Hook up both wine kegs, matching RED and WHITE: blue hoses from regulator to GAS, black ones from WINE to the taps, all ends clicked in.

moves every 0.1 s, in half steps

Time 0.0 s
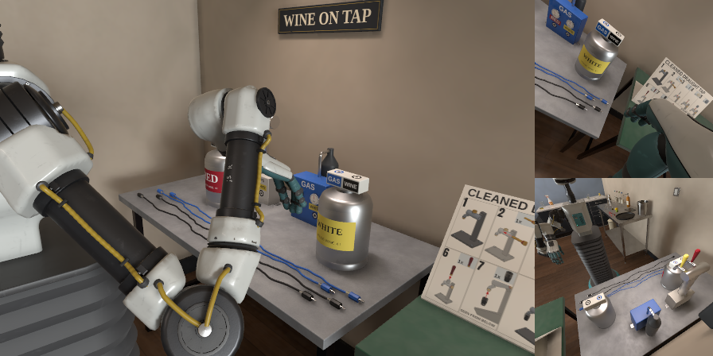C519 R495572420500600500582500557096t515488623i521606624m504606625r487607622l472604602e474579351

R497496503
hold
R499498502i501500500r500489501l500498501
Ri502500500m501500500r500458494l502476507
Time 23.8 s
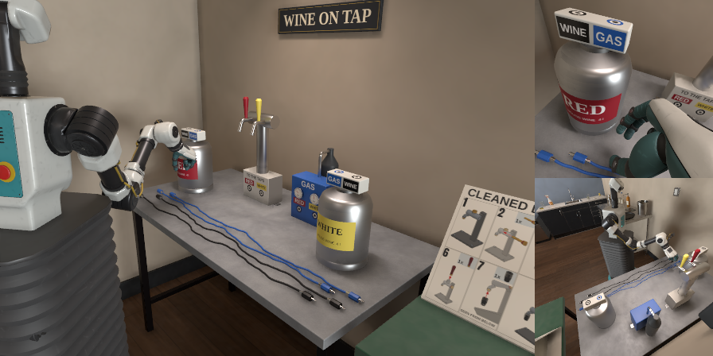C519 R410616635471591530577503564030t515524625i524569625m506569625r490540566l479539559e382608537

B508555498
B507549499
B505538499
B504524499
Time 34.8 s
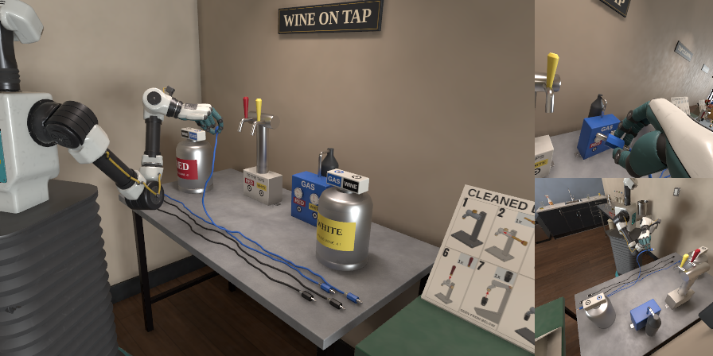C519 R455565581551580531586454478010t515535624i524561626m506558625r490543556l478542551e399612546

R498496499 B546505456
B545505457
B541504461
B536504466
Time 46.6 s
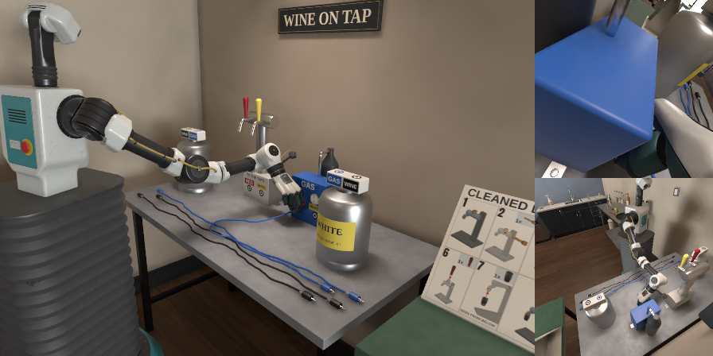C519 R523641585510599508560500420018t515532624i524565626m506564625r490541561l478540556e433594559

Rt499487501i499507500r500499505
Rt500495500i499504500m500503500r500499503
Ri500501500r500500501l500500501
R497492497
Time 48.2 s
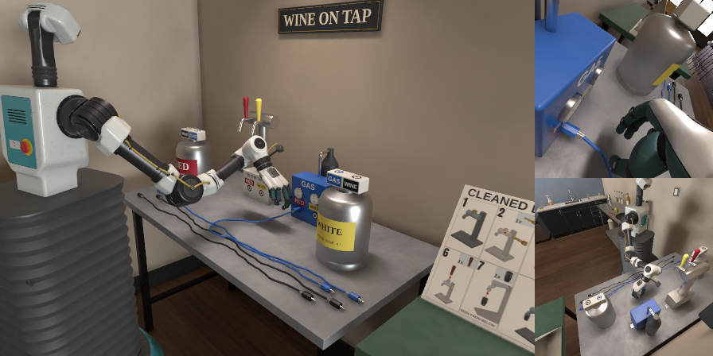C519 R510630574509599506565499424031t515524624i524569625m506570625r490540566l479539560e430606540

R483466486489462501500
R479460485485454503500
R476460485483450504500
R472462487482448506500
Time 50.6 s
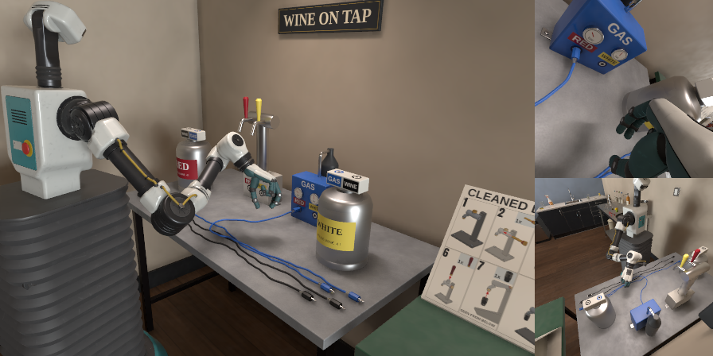C519 R497621542503595469600500509031t515524624i524569625m506570625r490540566l479539560e432607494

B495466434
B494464428
B494464427
B494465428
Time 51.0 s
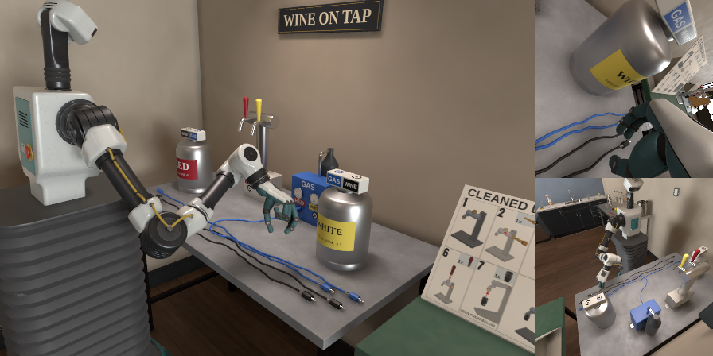C519 R506621496496595469599500488031t515524624i524569625m506570625r490540566l479539560e433607465

B494467433
B495471441
B497475450
B498482463
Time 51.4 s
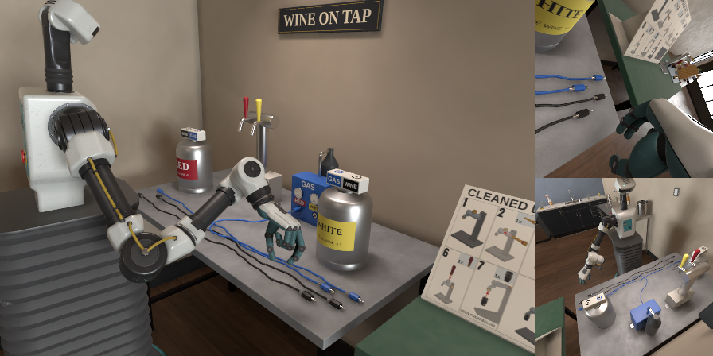C519 R506621462492595471596500473031t515524624i524569625m506570625r490540566l479539560e428607440

B499489477
hold
hold
hold
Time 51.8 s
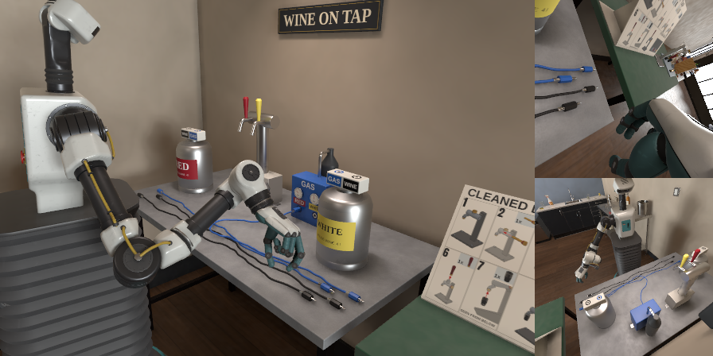C519 R505620454490595471595500469031t515524624i524569625m506570625r490540566l479539560e426608434

hold
hold
hold
hold
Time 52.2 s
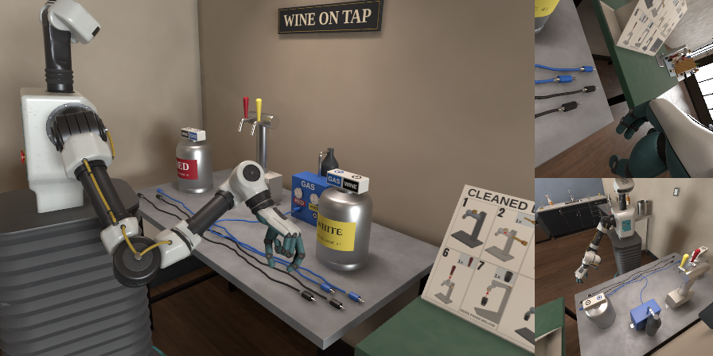C519 R506621454490595471595500469031t515524624i524569625m506570625r490540566l479539560e426607434

hold
R503496503500498500500
R526496504505488504500
R556494505508474506500
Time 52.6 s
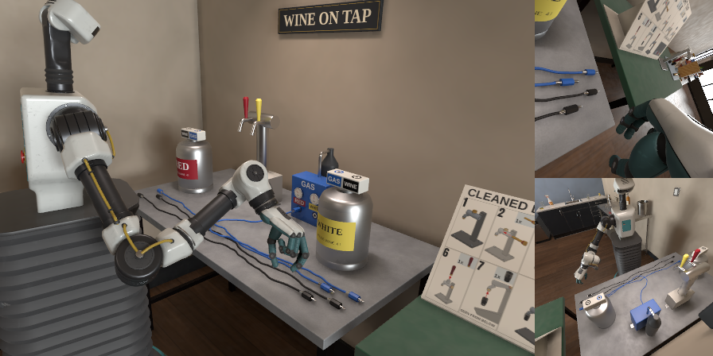C519 R508621454490595471596502472031t515524624i524569625m506570625r490540566l479539560e427606434

R579492506511462509500
R590492508515454510500
R593492508518452507500
R589494507519450503500
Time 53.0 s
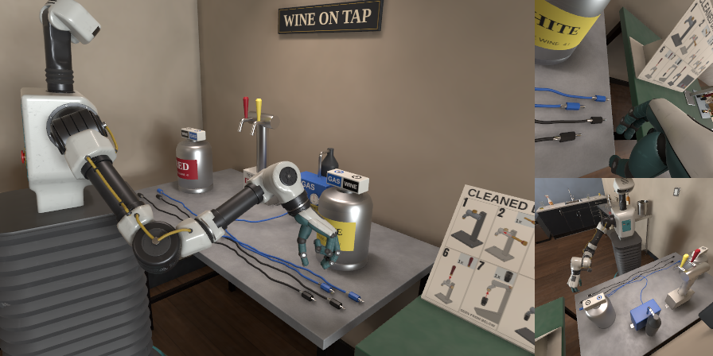C519 R528620456491597479599511507031t515524624i524570625m506570625r490540566l479539560e437600436

R583496507518448497500
R579502509518448494500
R569520511516450493500
R559536514515454489500
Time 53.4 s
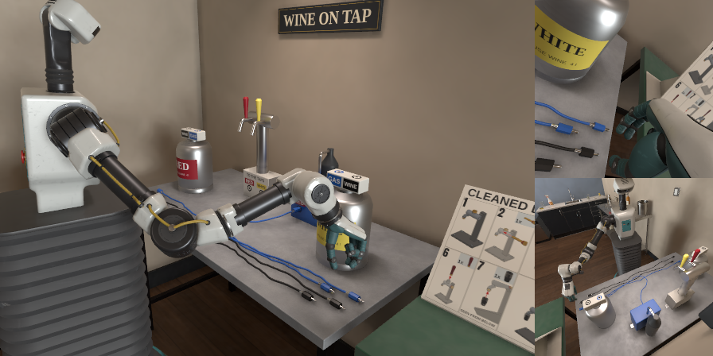C519 R545623458499599489590506544031t515524624i524570625m506570625r490540566l479539560e446594442

R546546513512460486500
R535548514509466487500
R524542512508472488500
R515530510506480490500
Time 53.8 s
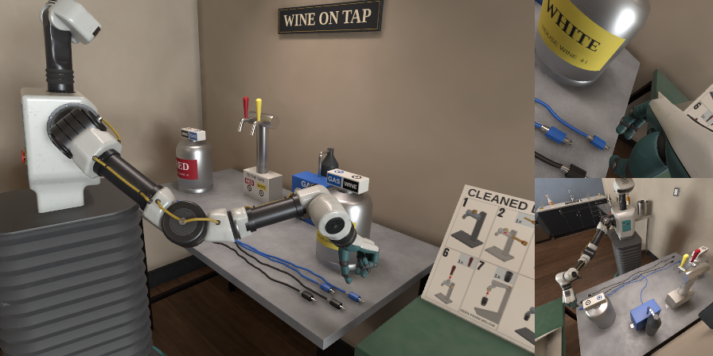C519 R553633461509600497577495563031t515524624i524570625m506570625r490540566l479539560e451592448

R508514506502488494500
hold
R496496502
hold
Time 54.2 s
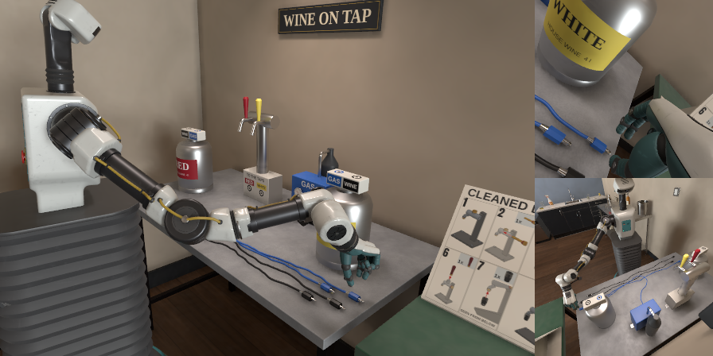C519 R553635462510599498575494566031t515524624i524570625m506570625r490540566l479539560e452591450

hold
hold
hold
R494518513
R489542525
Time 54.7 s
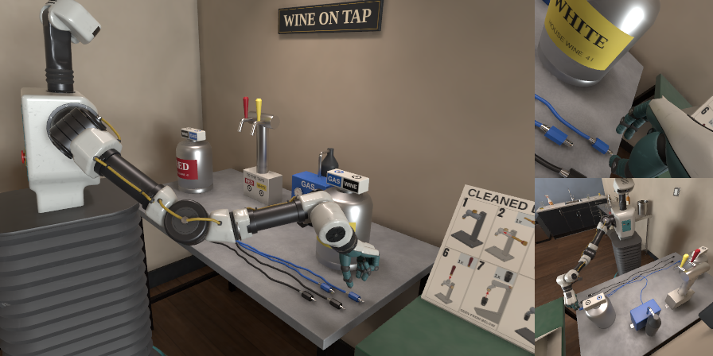C519 R553638463510599498575494566031t515524624i524570625m506570625r490540566l479539560e452592450

R490556528
R493552520501500498500
R495542512
R497530503
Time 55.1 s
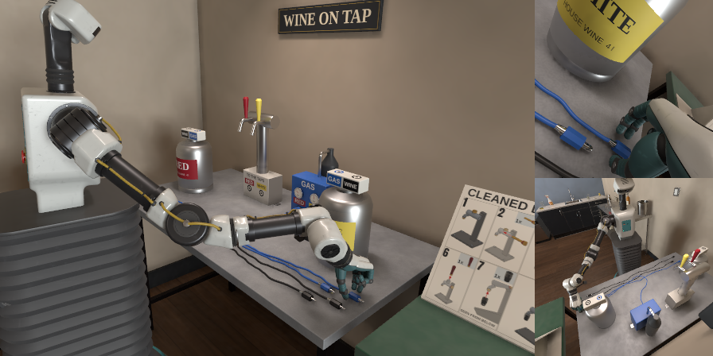C519 R552649466511599498575493566031t515524624i524570625m506570625r490540566l479539560e451595454

R499512502
hold
hold
Rt500504500i500496500m500496500
Ri500498500m500498500
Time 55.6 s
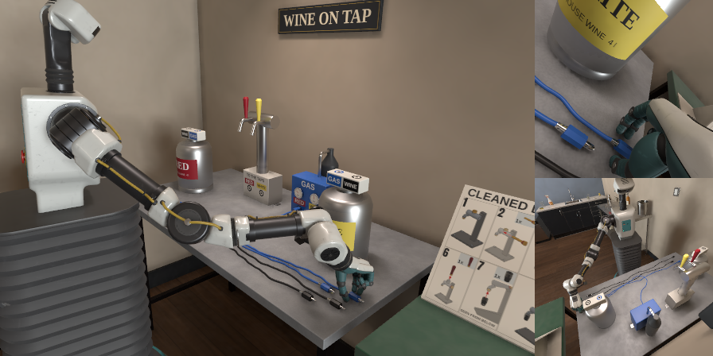C519 R553650466511599498575493566030t515524624i524569625m506569625r490540566l479539560e451594455

Rt501511498i499495499m500496499r500500498l500501498
Rt502518495i499492498m500493497r500500497l501500497
Rt502519495i499491498m500491497l501500497
Rt501513496i499493498r500500497l501501498
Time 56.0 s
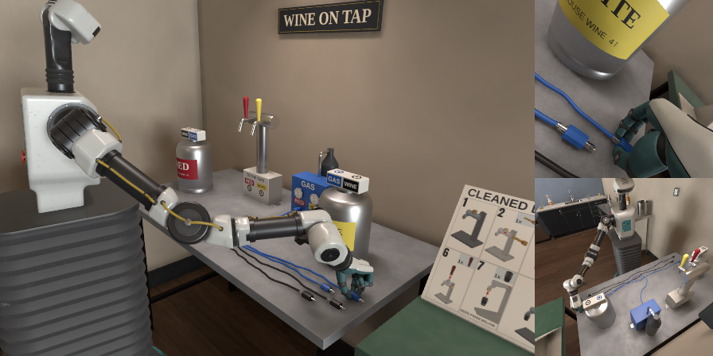C519 R553650467511599498575493566011t516537622i523562624m506563623r490540563l479539557e451595456

Ri499494498m499493498r500500497l501500498
Rt500510497i499493498m499492498l500500498
Rt500511496r500500497l500500498
R496492499t500512496l500500498
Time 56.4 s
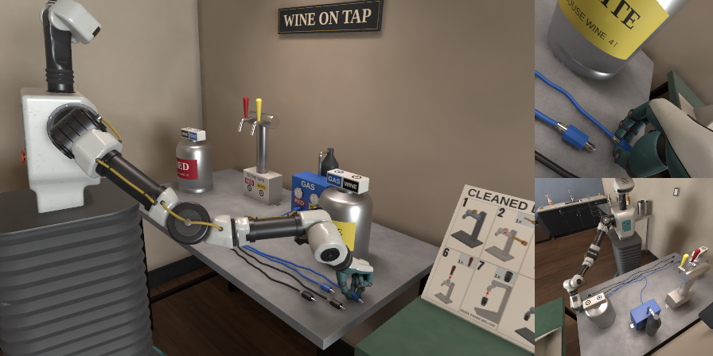C519 R553650467511599498575493566010t516537622i523561624m506562624r490540560l479540554e451595455

R496474499i499493498m500492497r500501497l500501498
R496450502498502499500
R495420503494502498500
R489402504490500497500t500514495r499501499l500501499
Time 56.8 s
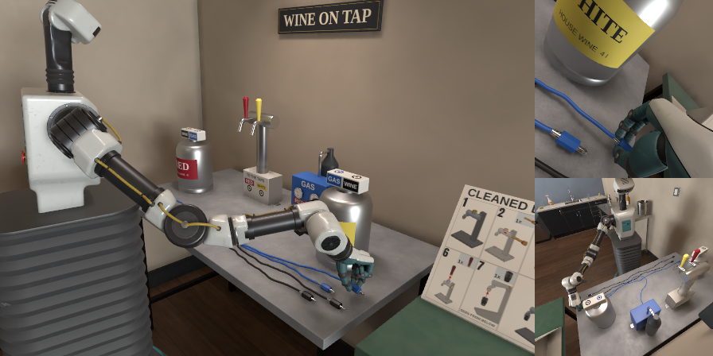C519 R552641467512599496575494565010t516536623i523561624m506562624r491541557l479541552e450595452

R477396509482500490500
R465402517473502485500
R452402520470504483500m500492497r500501499l500501499
R441398520472506484500
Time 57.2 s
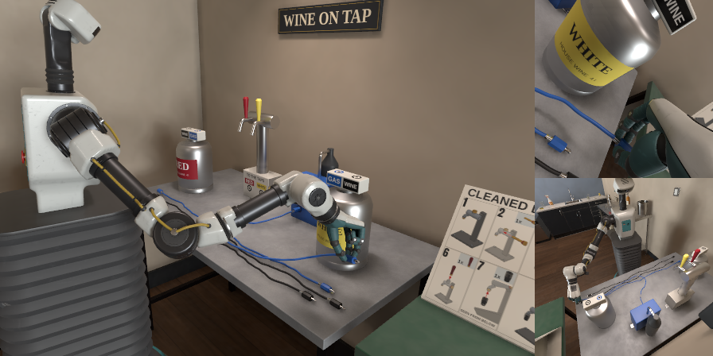C519 R546621468521596480576497565010t516537623i523561624m506562624r490542557l478542552e445598446

R435394518477510483500
R435392515486514483500
R442390519496516483500
R453390531504516483500
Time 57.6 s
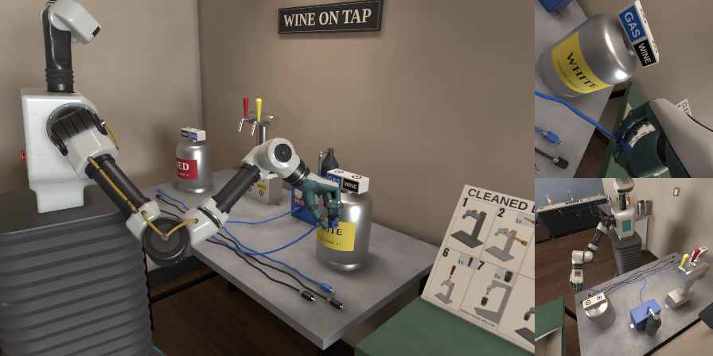C519 R534599472531589467581494558010t516537623i523561624m506562624r490542556l478542551e441599441

R462388541512516479500
R466390550518516479500
R463392553522516480500
R458396556527514478500
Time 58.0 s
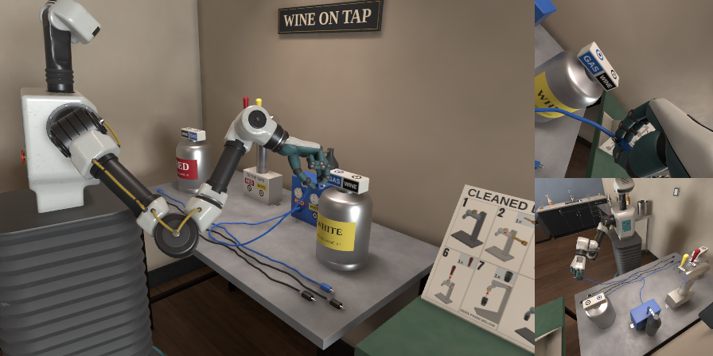C519 R527579480539588473585477548010t516537623i523560624m506562624r490542556l478542551e446600452

R446400557531514476500
R437410556532514477500
R428418554534512479500
R426432550531508482500
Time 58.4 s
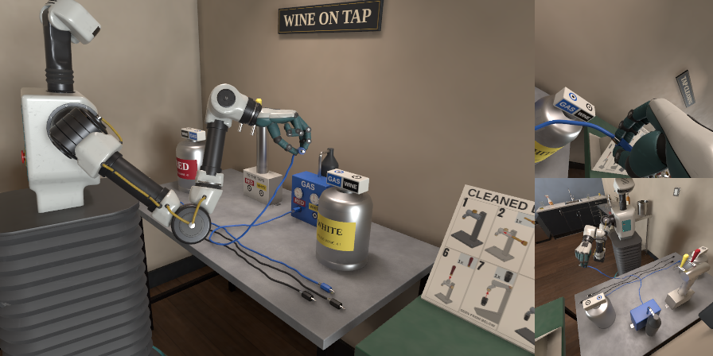C519 R515557493553584490582452530010t516537623i523560624m506562624r490542556l478542551e448602474

R430444543529506485500
R438454536524504487500
R457468523518502491500
R480486512
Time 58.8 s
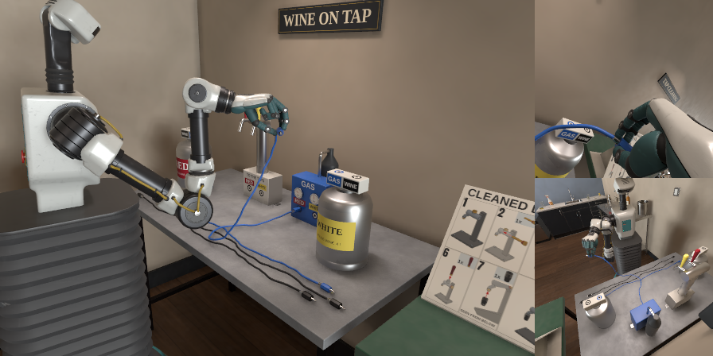C519 R503548501561579503578440517010t516537623i523560624m506562624r490542556l478542551e446601495

hold
hold
R497496500
hold
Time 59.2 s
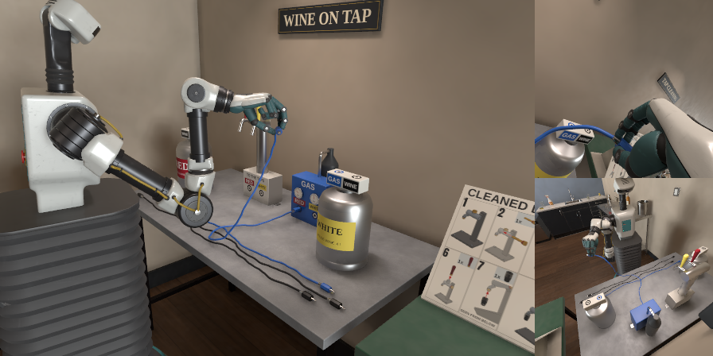C519 R502548501561579504578440517010t516537623i523560624m506562624r490542556l478542551e445601495

B500500503
B500501509
B500502517
B499502526
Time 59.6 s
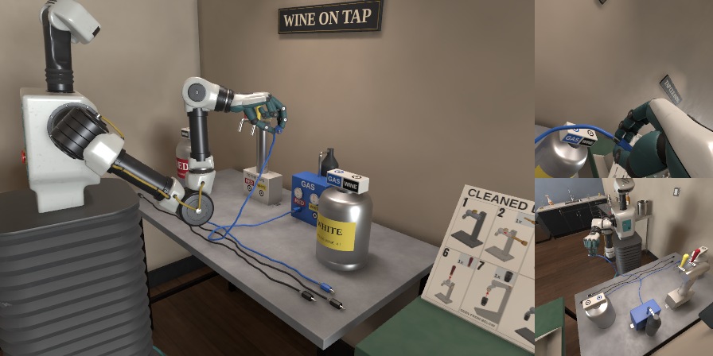C519 R502548505561579505578440519010t516537623i523560624m506562624r490542556l478542551e446601498

B499503534
B499504542
B499505549
B499505556
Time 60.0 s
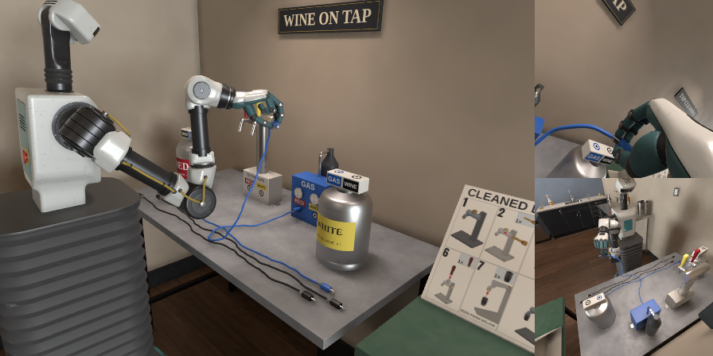C519 R500548524559579513575440528010t516537623i523560624m506562624r490542556l478542551e445601511

B499505562
B499506567
B499507572
Rt499514495i499494499m500491496r500501500 B498507575
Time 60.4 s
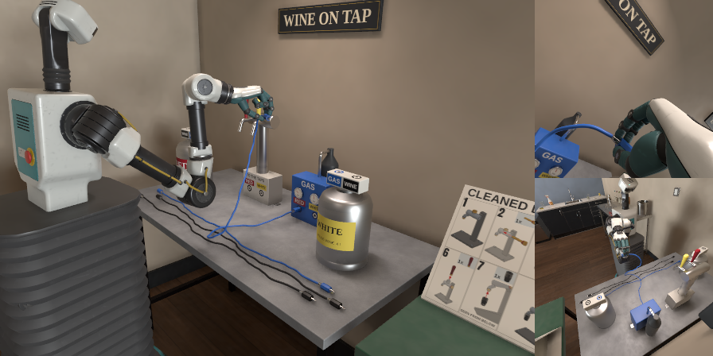C519 R493548554556579524568440542010t516537623i523560624m506562624r490542556l478542551e441601530

B498507579
B498507582
B498508583
B498508583
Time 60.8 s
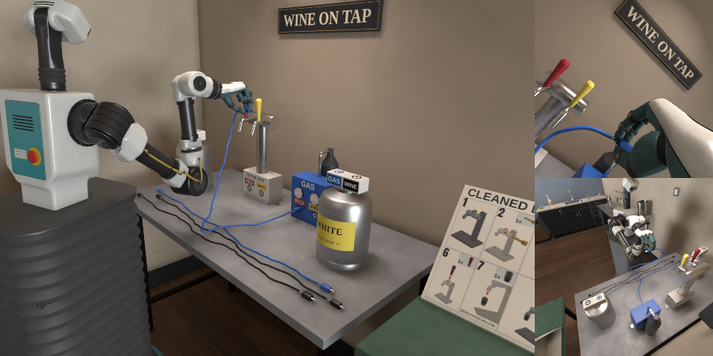C519 R476548588548579537555440557010t515536623i523560625m506562624r490543556l478542551e431601552

B498508583
B498507581
B498507579
B498507576
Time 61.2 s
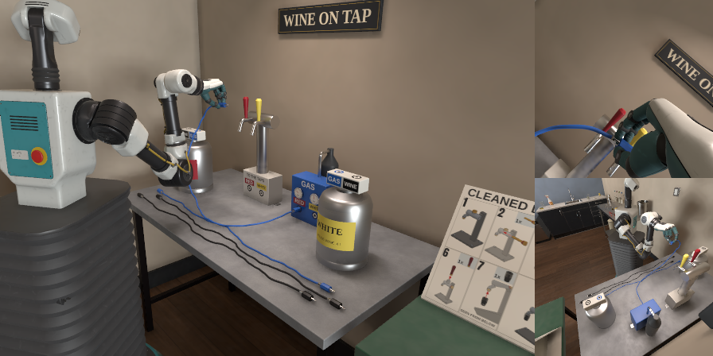C519 R450548618538579548540440569010t515536623i523560625m506562624r490543556l478542551e416601572

B499506572
B499506569
B499506563
Rt501514495 B499505556
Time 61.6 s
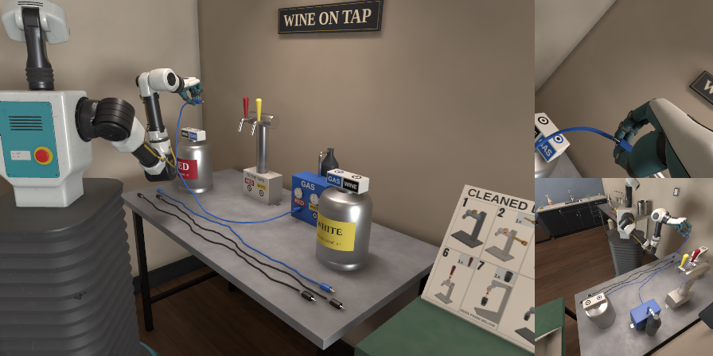C519 R424548637527580554524440576010t515536623i523560625m506562624r490543556l478542551e400601585

B499504551
B499504543
B499504536
B499503528
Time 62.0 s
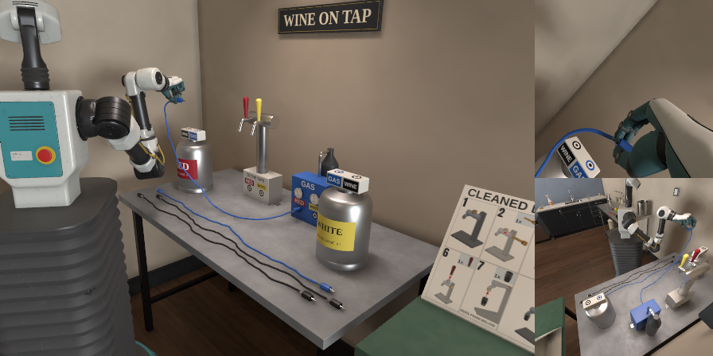C519 R405548646520579557514440579010t515536623i523560625m506562624r490543556l478542551e388601591

B499502520
B500501511
hold
hold
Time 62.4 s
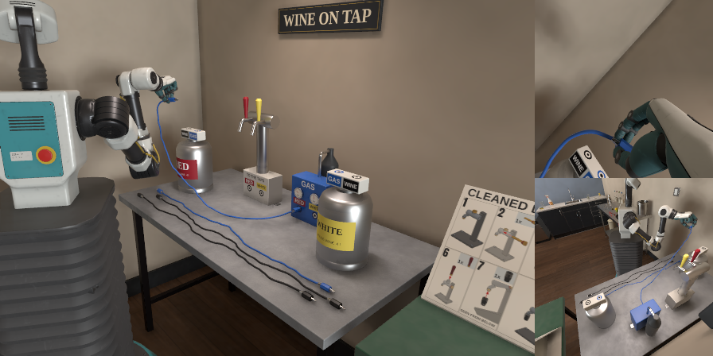C519 R398548648517579558511440579010t515536623i523560625m506562624r490543556l478542551e385601593

hold
hold
hold
hold
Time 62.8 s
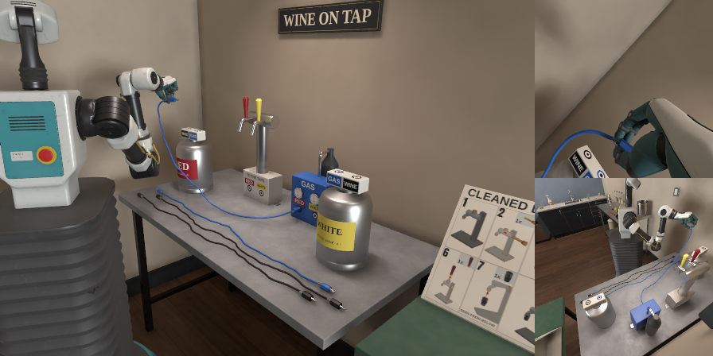C519 R399548648517579558511440579010t515536623i523560625m506562624r490543556l478542551e384601593

Rt502515495
hold
hold
hold
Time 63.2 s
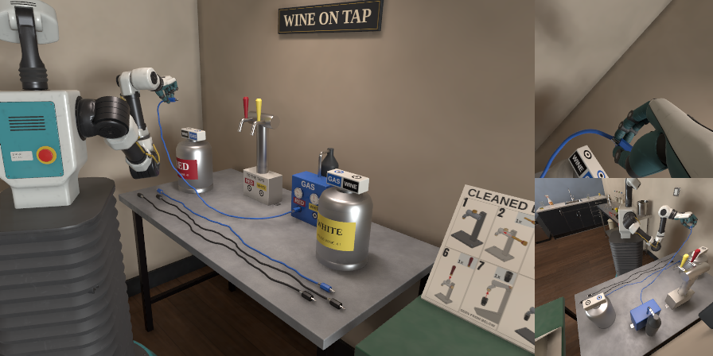C519 R399548648517579558511440579010t515536623i523560625m506562624r490543556l478542551e384601593

hold
hold
hold
hold
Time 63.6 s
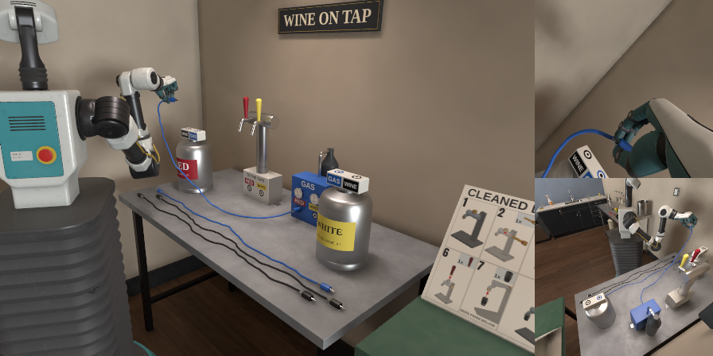C519 R399548648517579558511440579010t516536623i523560625m506562624r490543556l478542551e384601593

R507496501508510509500
R519496506516520519500
R528496510521526525500
R532498512525532529500
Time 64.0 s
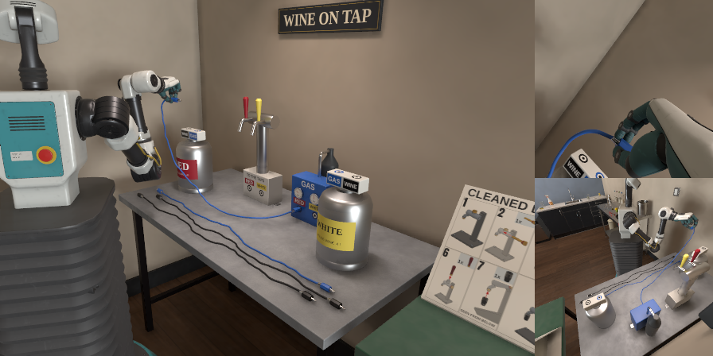C519 R402548650515576563527435571010t516536623i523560625m506562624r490543556l478542551e387604590

R535498514528534532500
R534500513530534533500
R535502511531534532500
R535506511531536532500
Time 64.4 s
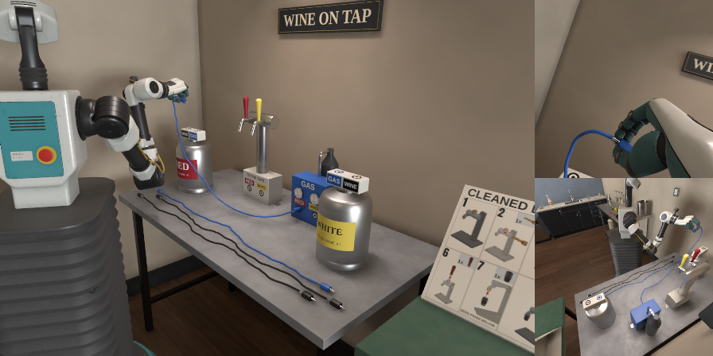C519 R410548653516565574557433547010t516536623i523560625m506562624r490543556l478542551e391609584

R532510512532534530500
R528512510532534530500
R526518509534534528500
R525522508536534528500
